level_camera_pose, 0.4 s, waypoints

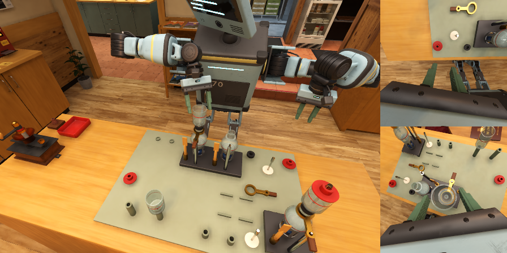R 32 443 583, 14 86 -49, -96 0 -28, 72. L 431 458 541, 0 100 0, -88 0 47, 32. Base. Camera 750, -1 68 73, 100 1 0
R508611396514586451404500472072 L608615385500600500412500547032 B500500500

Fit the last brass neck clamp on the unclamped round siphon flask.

R504594398512588455404500474072 L602621378500600500402500522027
